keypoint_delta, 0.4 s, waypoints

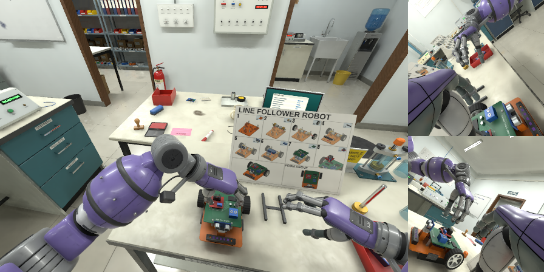R 240 423 202, -54 74 41, -59 -67 45, 80, tips 15 -1 125, 24 94 126, 6 94 125, -10 40 66. L 54 421 248, 13 99 8, -99 13 5, 58, tips 15 -11 125, 24 -83 125, 6 -84 125, -10 -40 66. Base. Camera 560, 0 61 79, 100 0 0

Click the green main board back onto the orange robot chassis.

R500500500499500500499500500t500501500i500499500m500499500r500500500 L373501500568508497574447528t500506500i499494500m500494500r500500500 B500500500
